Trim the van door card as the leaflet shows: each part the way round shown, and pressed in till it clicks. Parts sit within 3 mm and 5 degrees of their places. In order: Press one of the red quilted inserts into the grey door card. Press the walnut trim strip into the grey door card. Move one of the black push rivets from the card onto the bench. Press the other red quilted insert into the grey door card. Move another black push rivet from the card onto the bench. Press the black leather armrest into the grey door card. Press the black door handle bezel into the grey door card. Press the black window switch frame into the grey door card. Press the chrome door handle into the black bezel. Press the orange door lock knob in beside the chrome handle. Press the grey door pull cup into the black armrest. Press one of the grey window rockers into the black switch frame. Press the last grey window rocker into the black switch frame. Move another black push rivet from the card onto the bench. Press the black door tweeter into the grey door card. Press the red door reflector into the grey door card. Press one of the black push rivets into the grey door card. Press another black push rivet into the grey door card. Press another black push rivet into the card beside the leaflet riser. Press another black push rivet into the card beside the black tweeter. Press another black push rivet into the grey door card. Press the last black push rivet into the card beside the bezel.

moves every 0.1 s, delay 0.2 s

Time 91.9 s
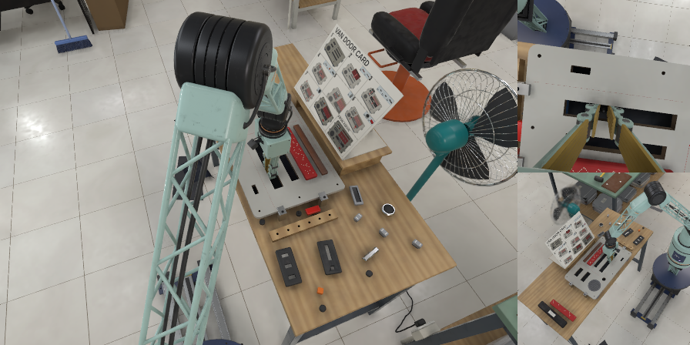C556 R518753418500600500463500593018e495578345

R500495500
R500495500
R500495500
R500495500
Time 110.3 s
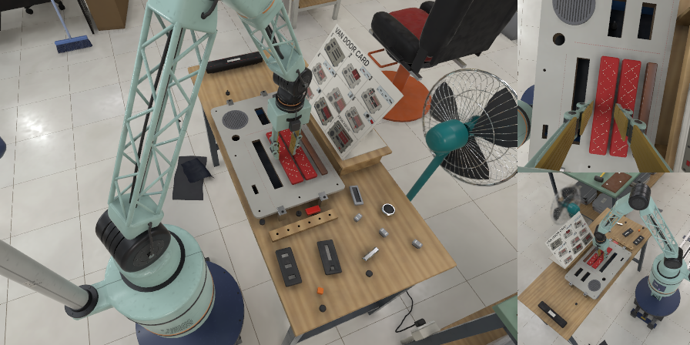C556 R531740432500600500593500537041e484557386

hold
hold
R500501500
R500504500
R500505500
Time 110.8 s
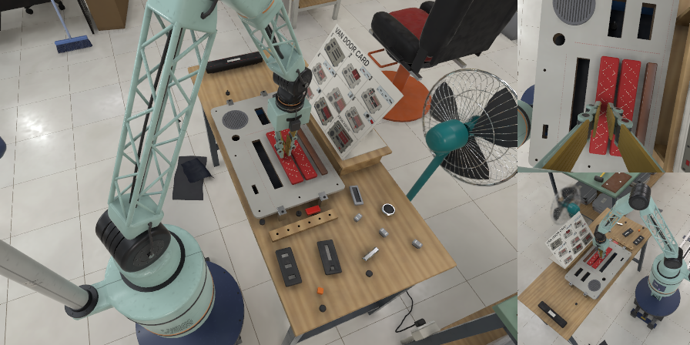C556 R531740432500600500593500537016e485557386

R500505500
R500504500
hold
hold
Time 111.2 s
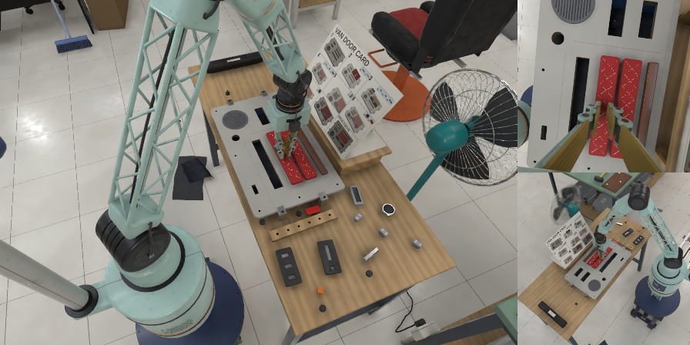C556 R531741432500600500593500537016e485558387

R498492505500502500500
R496482513500506500523
R491481524500516500500
R488488534500525500500
R486495538500529500500
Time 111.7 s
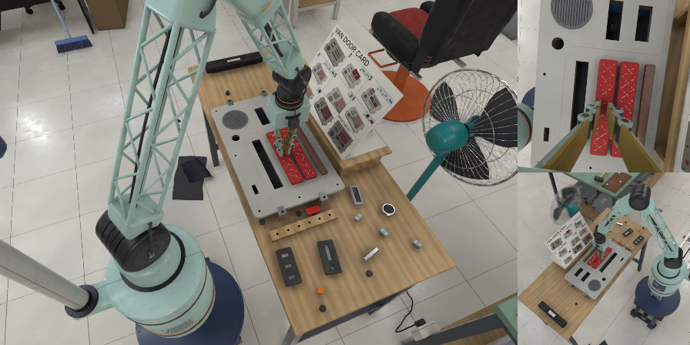C556 R529736436500600500595500530019e481556386

R487498536501530500500
R488500533501530501500
R488500531501530501500
R488500531501530501500
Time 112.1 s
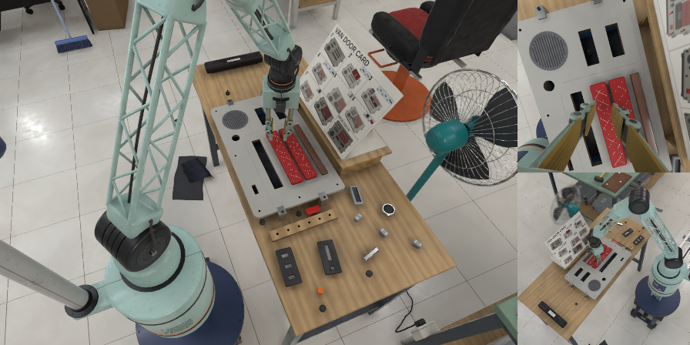C556 R523734452501600499599499486039e477558394

R488500531502529500500
R489501531502529500500
R488501532501529501500
R488502533501530501500
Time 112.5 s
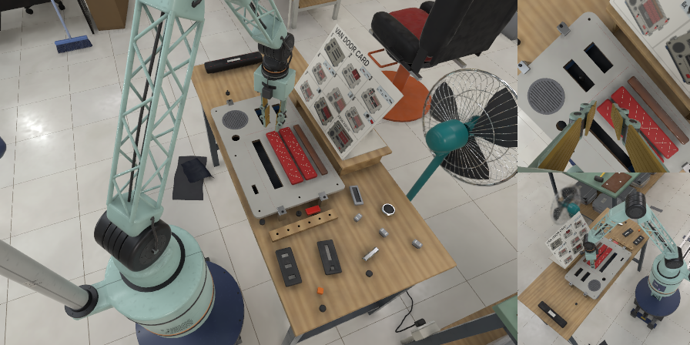C556 R518734465501600499583499444039e475561402

R487504535502529500500
R487510533502525500500
R489514529501520500500
R494517519501511500500
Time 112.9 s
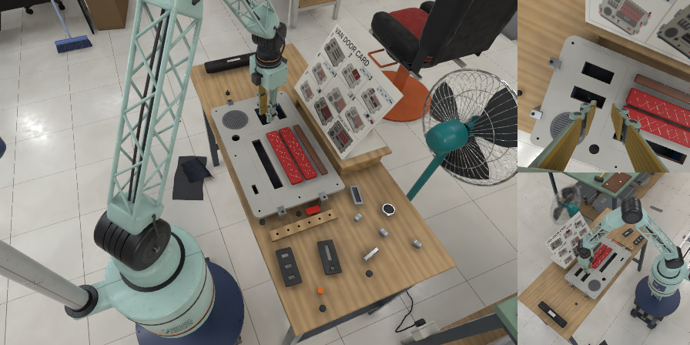C556 R513736480500600499550499413039e473566411

R497516508
R499509501
R500503500
hold
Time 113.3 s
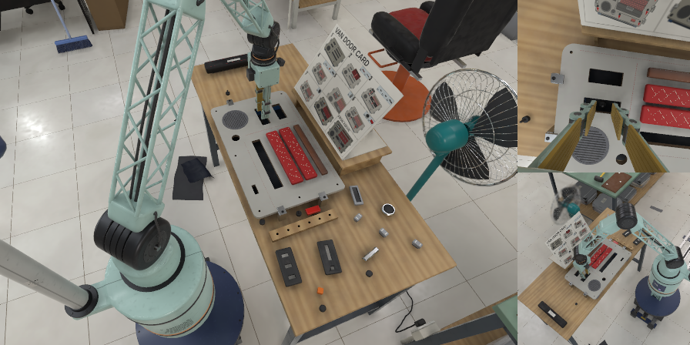C556 R510742487500600498537498407039e473570417

hold
hold
R499502500
R499504500
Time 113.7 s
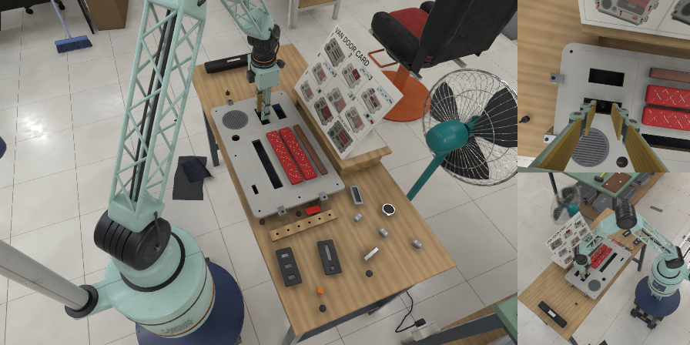C556 R510743487500600500538499407039e474570417

R500505500500500501500
R500505500
R500506500
R499506500
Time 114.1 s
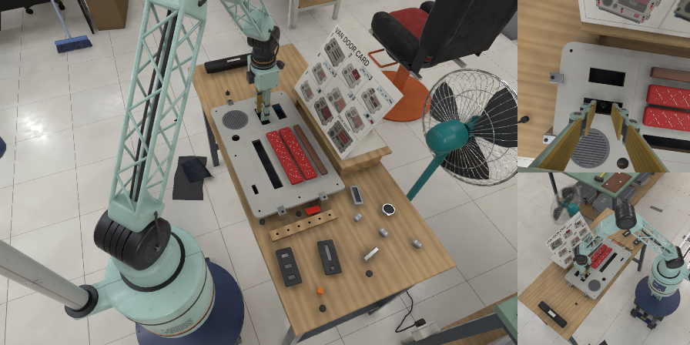C556 R510744487500600500538500407039e474571418

R500505500
R500505500
R500505499
R500506500
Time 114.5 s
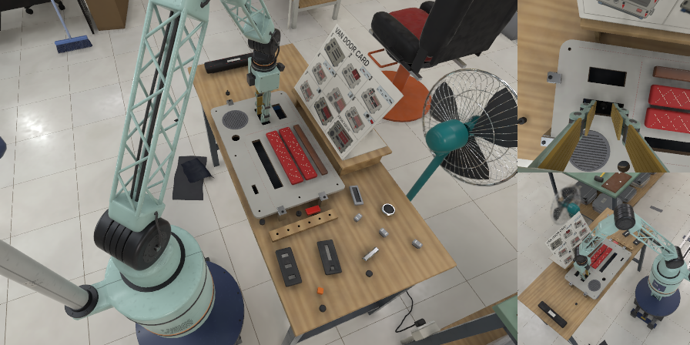C556 R510746487499600500538500407039e475572419

R500505500
R500505500
R500505500
R500505500
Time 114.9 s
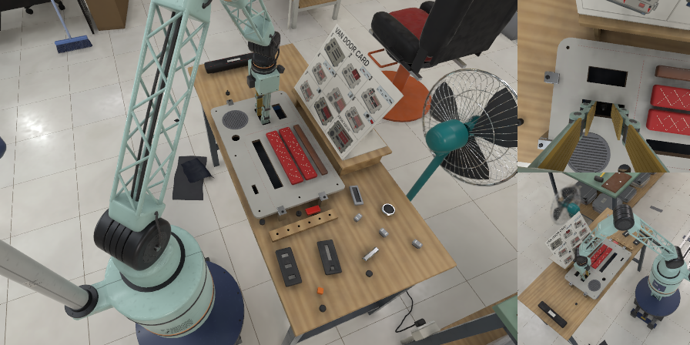C556 R510749487499600500538500407039e476573421

R500505500
R500505500
R500506500
R500505500
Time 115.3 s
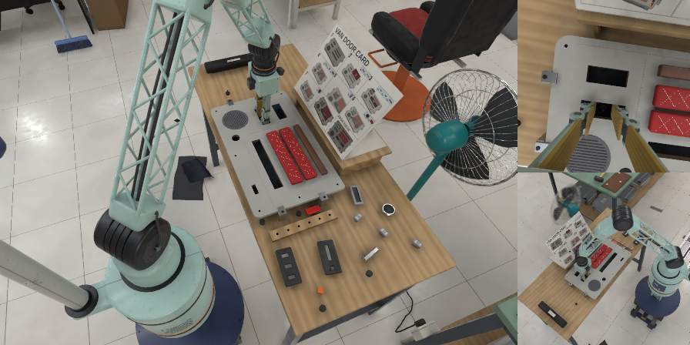C556 R510751487499600500538500407039e476574422

R500505500
R500505500
R500505500
R500505500
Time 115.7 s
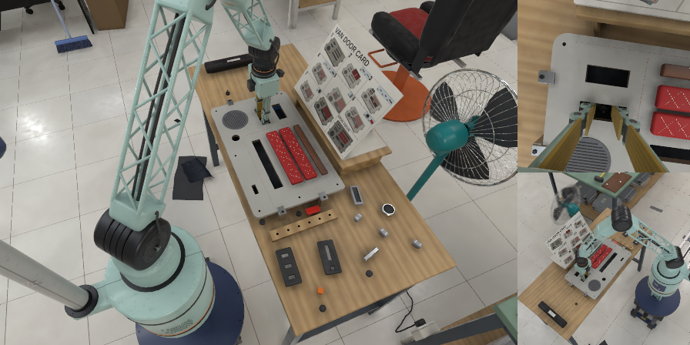C556 R510754487499600500538500407039e477576423

hold
hold
hold
hold
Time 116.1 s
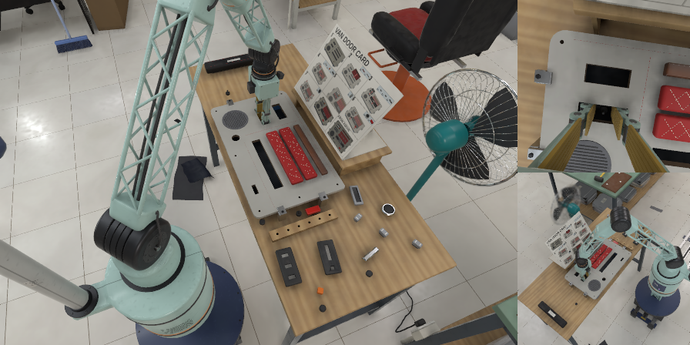C556 R510755487499600500538500407039e477576424

R500500500500500500469
hold
hold
hold
hold
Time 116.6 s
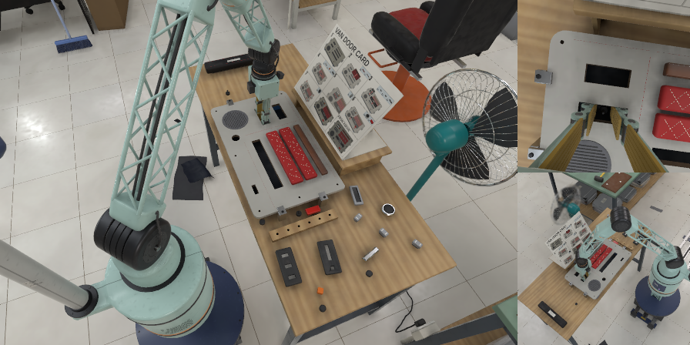C556 R510755487499600500538500407022e477576424

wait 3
R500499500
R500497500
R500495500
R500494500
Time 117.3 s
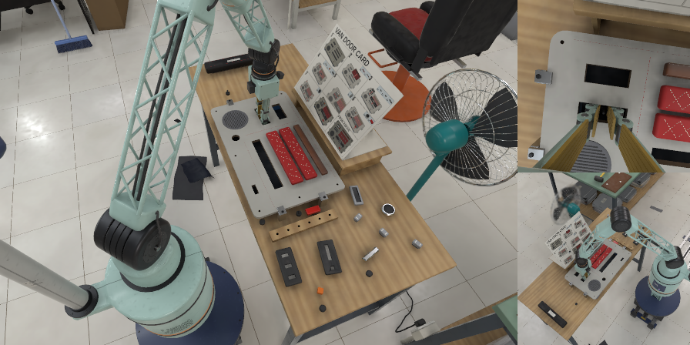C556 R510755487499600500538500407018e477576423

R500495500
R500495500
R500495500
R500495500
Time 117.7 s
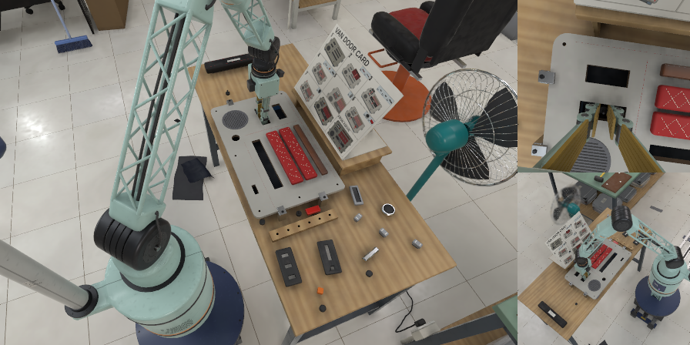C556 R510752487500600500538500407018e476575422

R500495500
R500495500
R500495500
R500495500
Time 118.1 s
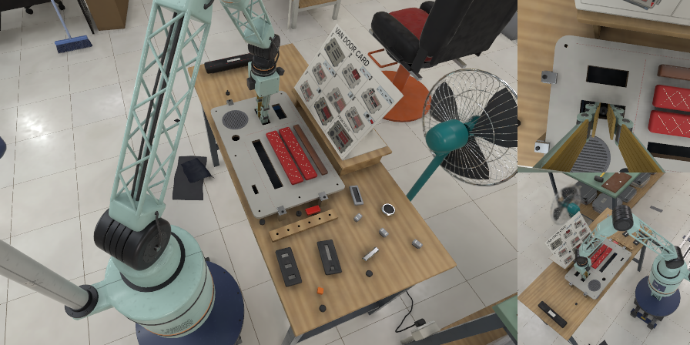C556 R510750487500600500538500407018e476574421

R500494500
R500494500
R500495500
R500496500
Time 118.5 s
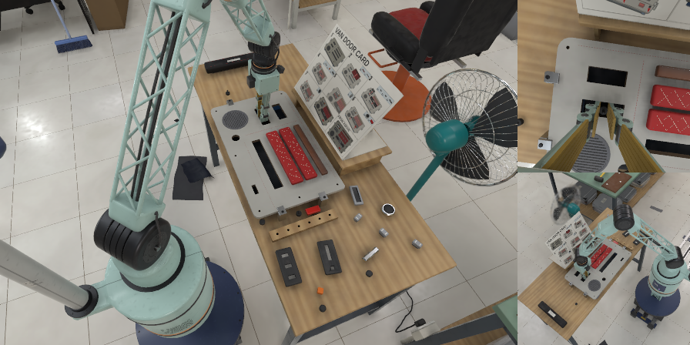C556 R510748487500600500538500407018e475572419

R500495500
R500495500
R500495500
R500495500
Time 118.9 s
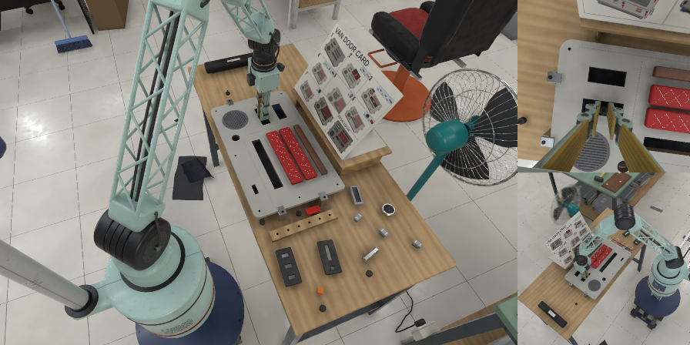C556 R510745487500600500538500407018e475571418

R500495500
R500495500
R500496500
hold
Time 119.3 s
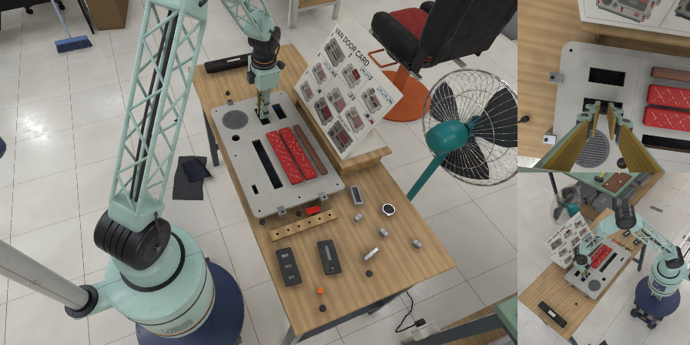C556 R510743487500600500538500407019e474570417

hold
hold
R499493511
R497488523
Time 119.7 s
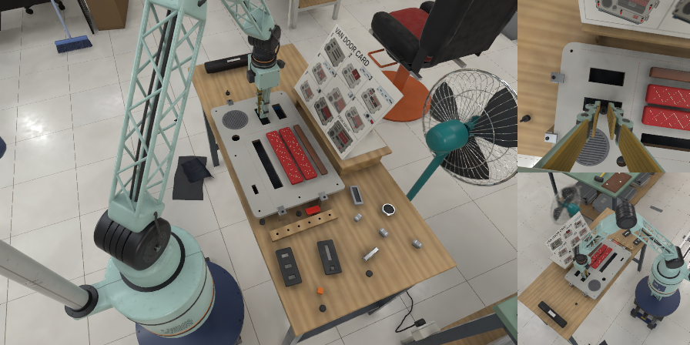C556 R510743487499600500538500407018e474570417

R494490538
R493496549
R492500554
R491501555
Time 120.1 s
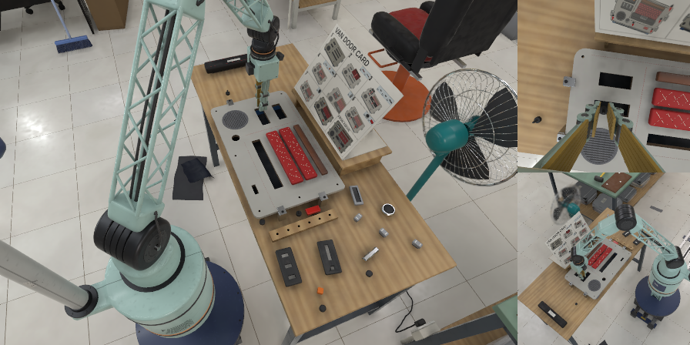C556 R508738499500600499538499407018e472574424

R491501555
R492502555
R492503554
R492506554
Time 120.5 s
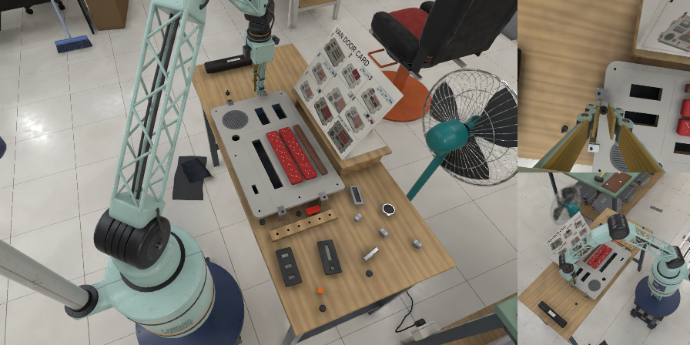C556 R504738522499600497538498407018e470585438

R492511554503500499500
R492518551
R494525540
R496529528
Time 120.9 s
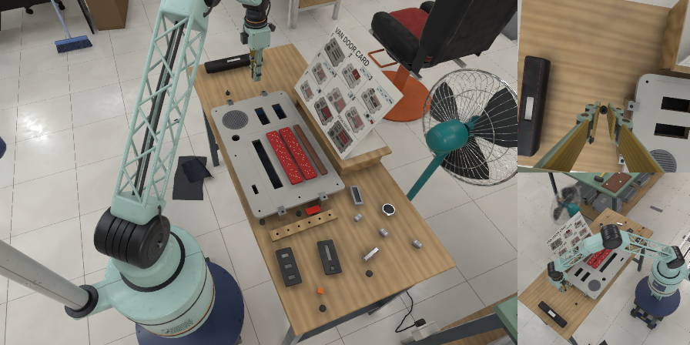C556 R501741545500600497538498407018e468601452

R498527515
R499520505
R500510500
hold
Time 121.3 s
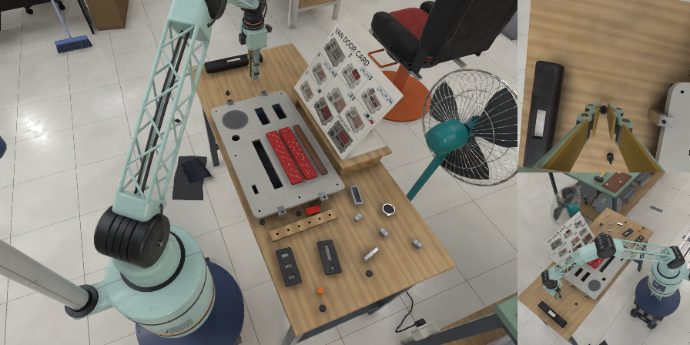C556 R499753556500600498538498407018e468610459

hold
hold
R500501500
R500502500
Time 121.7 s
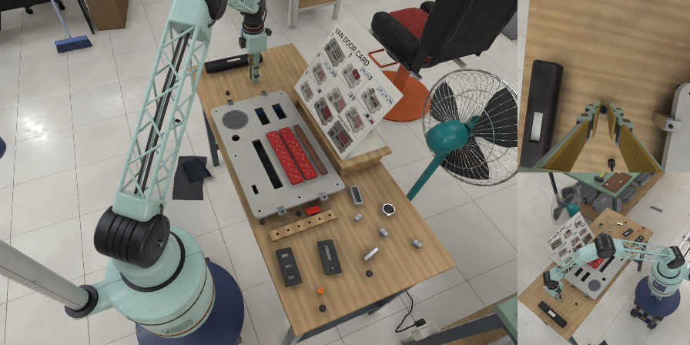C556 R499754556500600500538500407018e468610458

R500504500
R500505500
R500504500
R500502500
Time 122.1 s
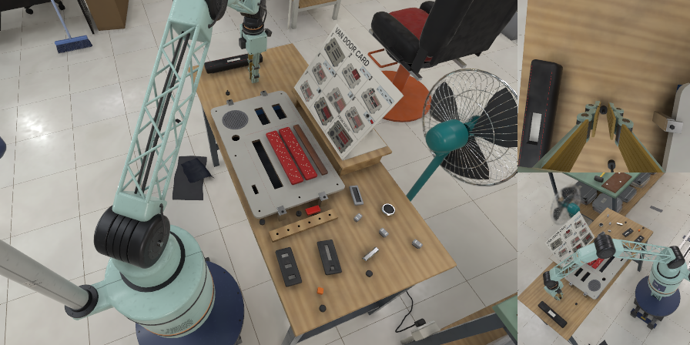C556 R499755556500600500538500407018e469611459

hold
hold
R500500500
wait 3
R500500500500500500521
hold
hold
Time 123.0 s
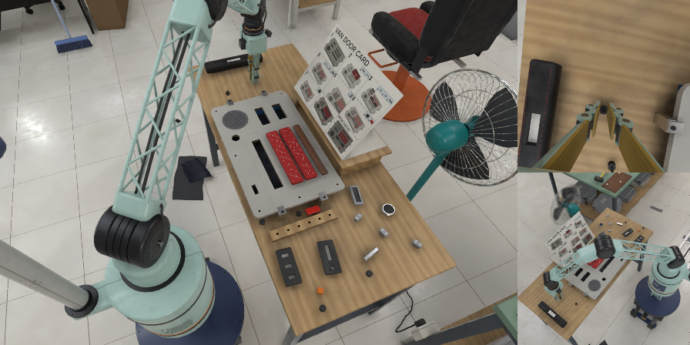C556 R499756556500600500538500407018e469611459

hold
hold
hold
R500496500
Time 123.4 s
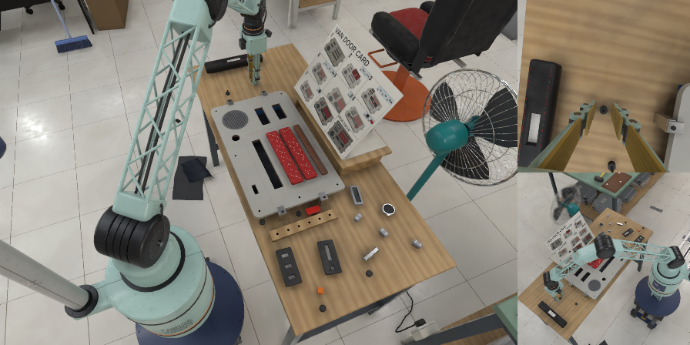C556 R499756556500600500538500407039e469611459

R500487500
R500474501
R499462501
R494458506500500500536
R485463516
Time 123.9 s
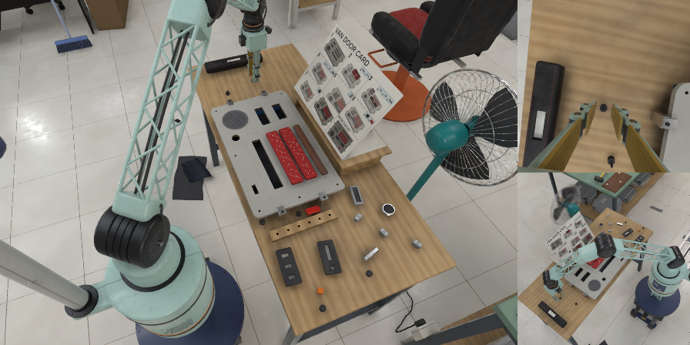C556 R499748556500600500538500407039e467606456

R476474526499501500500
R470484532
R468492536499502500500
R467499537
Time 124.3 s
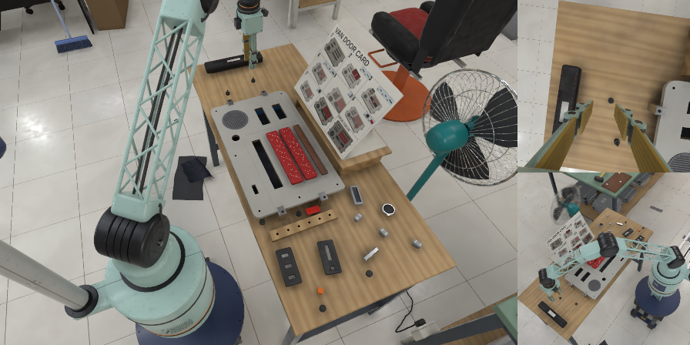C556 R491733564500600501537500407069e461606458

R469504534
R473508529501501501500
R481513521
R490515512
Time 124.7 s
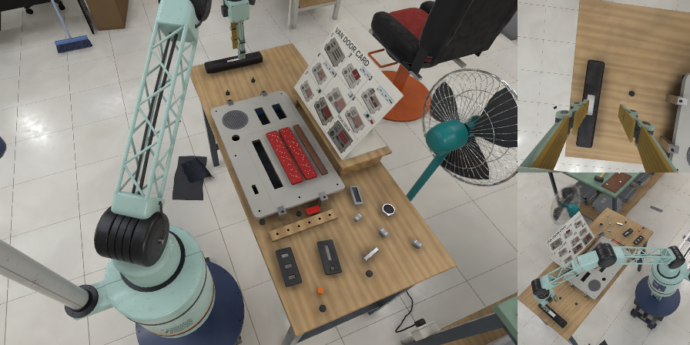C556 R478732578501600499535499406075e455620468

R496513504
R499508501
hold
hold
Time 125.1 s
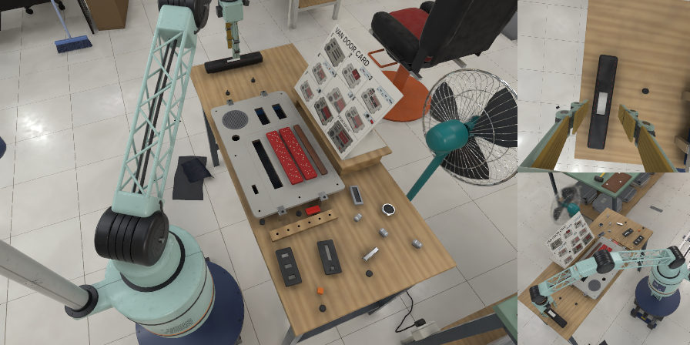C556 R474737583500600499534499406075e454624471

hold
R499510502
R498520503
R498526503
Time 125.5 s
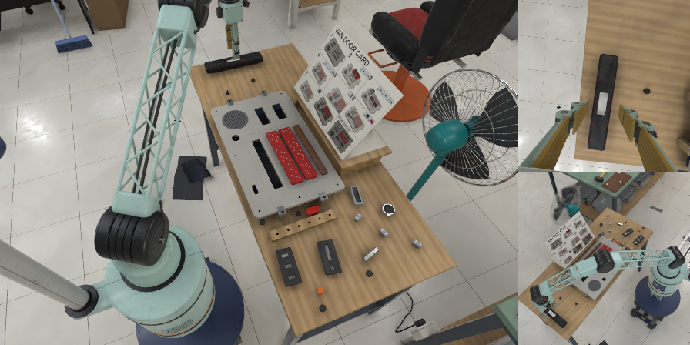C556 R474737583500600500534500406075e454624471

R500522501
R500516500
R500510500
R500503500
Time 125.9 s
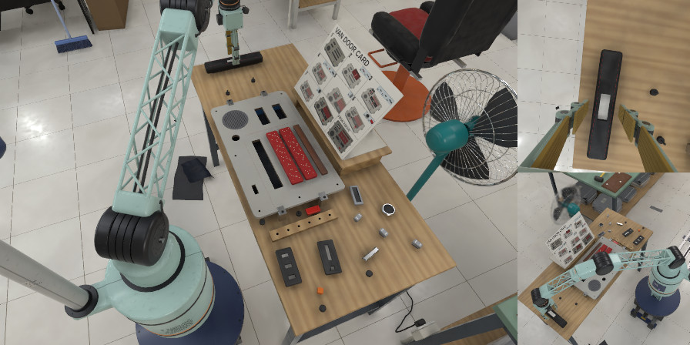C556 R473748584500600499534500406075e454629473

hold
R500501500
hold
R500500500500501500467
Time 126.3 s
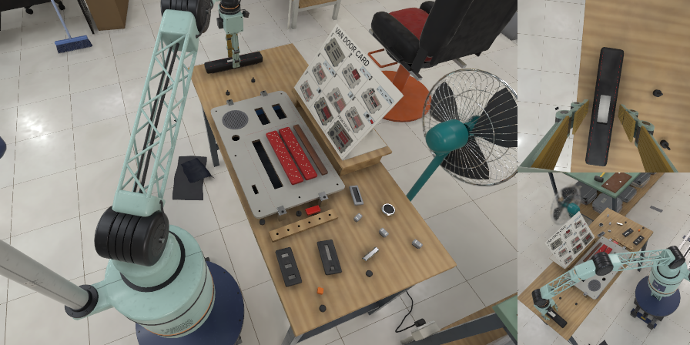C556 R473749584500600500534500406075e454629473

hold
hold
hold
hold
hold
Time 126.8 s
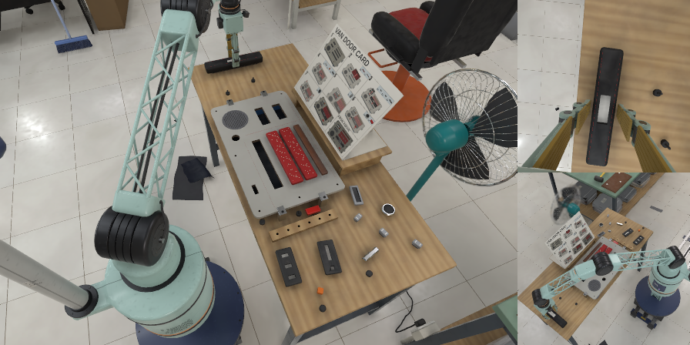C556 R473749584500600500534500406055e454629473

hold
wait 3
R500487499
R501472496500499500500
R504461484500497500500
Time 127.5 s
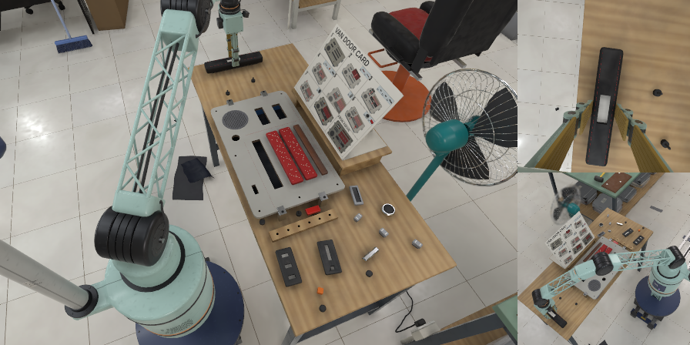C556 R473748584500600500534500406055e454628472

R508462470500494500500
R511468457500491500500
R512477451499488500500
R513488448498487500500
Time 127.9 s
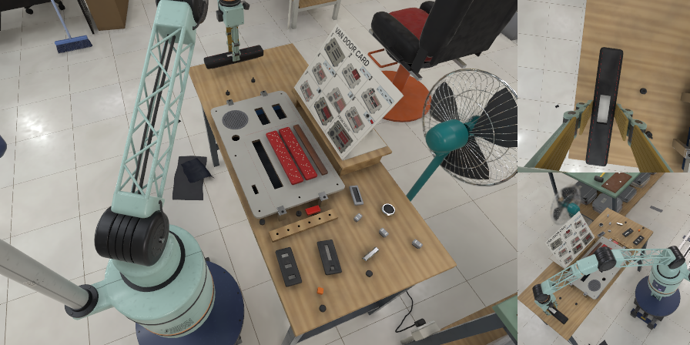C556 R476734574500600502540501408055e454608461

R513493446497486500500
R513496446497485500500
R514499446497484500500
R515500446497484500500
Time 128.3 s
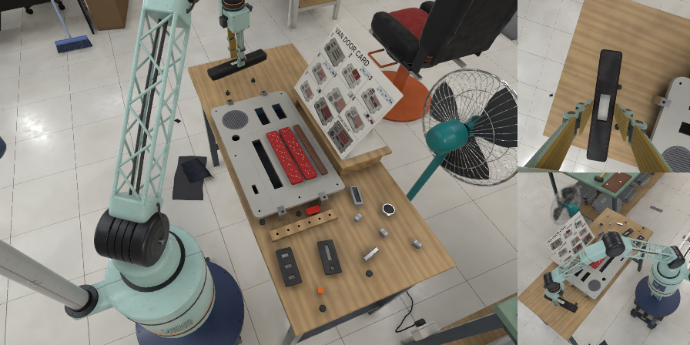C556 R482729552500600503558502419056e457589445

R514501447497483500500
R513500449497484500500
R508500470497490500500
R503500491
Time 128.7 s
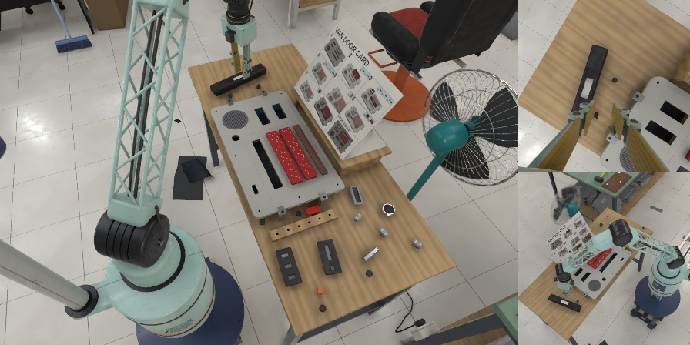C556 R488729528500600503577502436042e460576431

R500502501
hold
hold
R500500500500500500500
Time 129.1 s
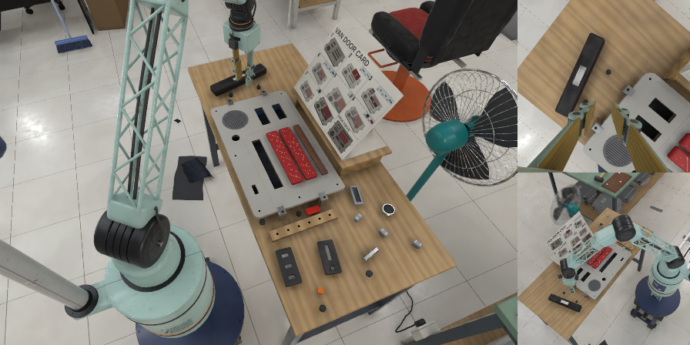C556 R489729523500600501580501440042e460576430

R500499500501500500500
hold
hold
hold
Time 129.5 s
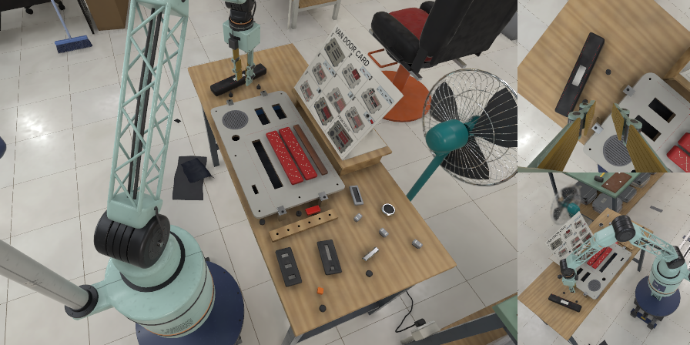C556 R489729523500600502580501440042e460576430

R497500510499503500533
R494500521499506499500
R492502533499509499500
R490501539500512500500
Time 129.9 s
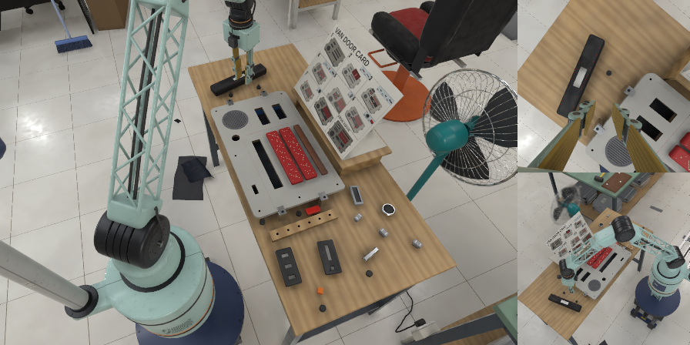C556 R488729527500600501578500437043e459578433

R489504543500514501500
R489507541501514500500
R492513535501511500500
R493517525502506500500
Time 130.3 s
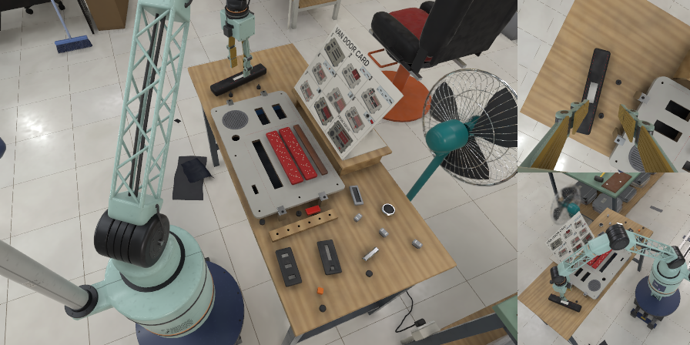C556 R483730545500600499564499423075e458589445

R497517514502503500500
R499514505
hold
R500502499
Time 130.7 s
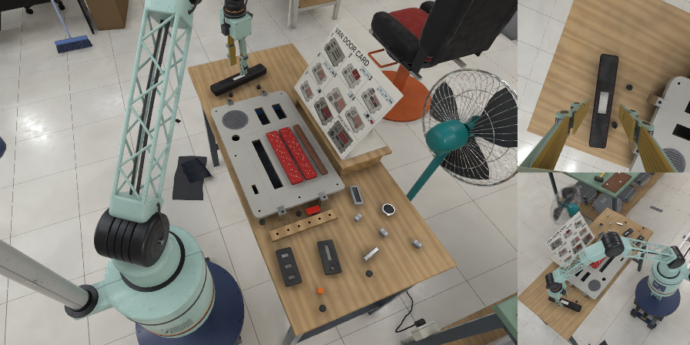C556 R482737552500600499559499419075e457597452

hold
hold
R500510500
R500520500
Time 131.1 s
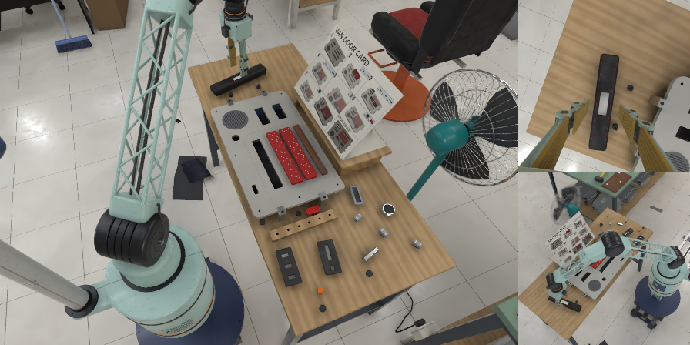C556 R482738551500600500559500419075e457596451

R500527500
R500525500
R500518500
R500510500
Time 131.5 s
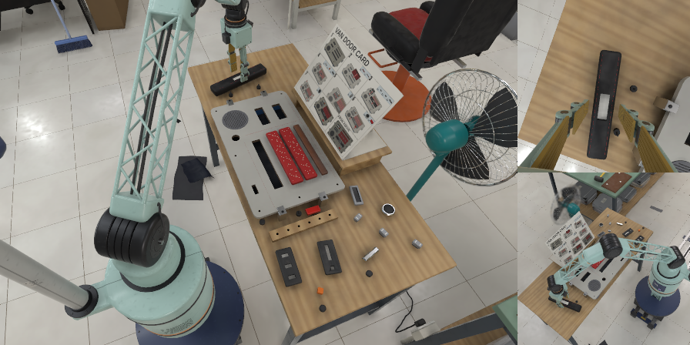C556 R482748551500600499559499419075e458600455

R500503500
R500502500
hold
R500500500500499500467
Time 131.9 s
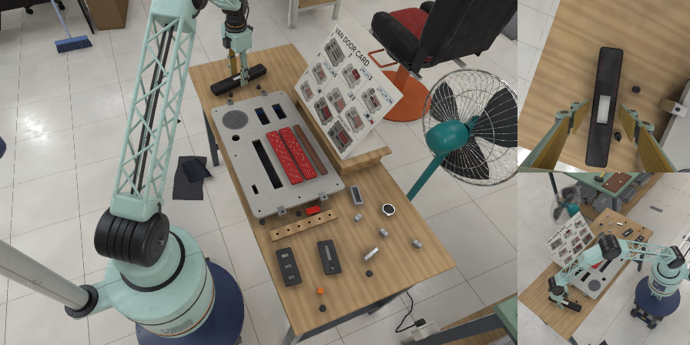C556 R482750551500600500559500419075e458602455

hold
hold
hold
hold
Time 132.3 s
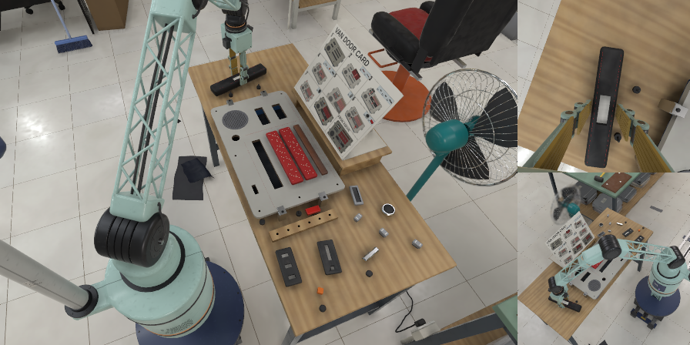C556 R482750551500600500559500420055e458602455

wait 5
R500486500
R500471500
R500455497
R502451492
